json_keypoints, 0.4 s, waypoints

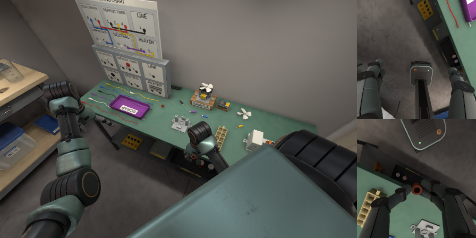R 322 -251 941, 0 0 -100, 40 92 0, 19, tips 0 -18 145, 12 17 146, -12 18 147. L 619 117 1078, 0 0 -100, 0 -100 0, 126, tips 0 75 145, 12 -74 147, -12 -74 147. Base. Camera 118 -39 1621, 53 -31 -79, -51 -86 0
{"right": {"points": [321.4, -251.4, 1061.0, 313.8, -268.8, 941.0, 329.4, -233.5, 941.0], "thumb": [0.0, -18.1, 145.4], "index": [11.5, 17.3, 146.5], "middle": [-11.5, 17.7, 147.0]}, "left": {"points": [619.3, 116.7, 1197.7, 619.1, 43.8, 1077.6, 619.0, 189.9, 1077.8], "thumb": [0.0, 75.1, 145.4], "index": [11.5, -74.1, 146.5], "middle": [-11.5, -74.1, 146.5]}, "base": [0.0, 0.0, 0.000]}

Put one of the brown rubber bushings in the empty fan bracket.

{"right": {"points": [321.0, -251.5, 1061.4, 313.8, -267.8, 941.3, 328.4, -234.8, 941.4], "thumb": [0.0, -16.7, 145.8], "index": [11.5, 16.6, 146.5], "middle": [-11.5, 15.1, 145.8]}, "left": {"points": [618.7, 116.4, 1198.2, 618.5, 43.5, 1078.1, 618.4, 189.6, 1078.3]}, "base": [107.3, 16.1, -0.027]}
